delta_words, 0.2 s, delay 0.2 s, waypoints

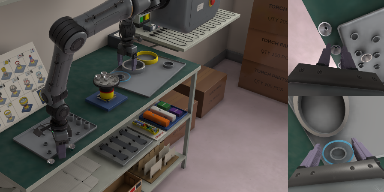R -49 1059 2027, 0 100 -1, 81 -1 -59, 84. L -291 1097 1322, -1 100 0, -38 0 93, 30. Base. Camera 1125, 2 53 85, 100 -4 0

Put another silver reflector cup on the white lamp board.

R up 1 L right 6 up 36 away 14 ccw 1 close 3 B500500500
